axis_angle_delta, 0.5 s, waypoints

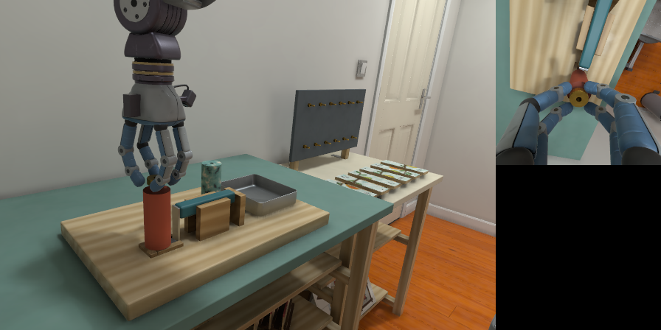R 564 -568 160, 0 0 -100, -31 95 0, 18, tips 18 -17 147, 18 17 147, -18 17 146, -18 -17 146. Base. Camera 809 -100 347, -66 -69 -29, -73 68 6

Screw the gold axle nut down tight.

position: 0.0 0.0 0.0; rotation: 0.12 0.17 -0.98 1.0; gripper: 0.7; thumb: 0.0 0.5 0.0; index: 0.0 -0.5 0.0; middle: 0.0 -0.5 0.0; ring: 0.0 0.4 0.0
base: 0.0 0.0 0.0
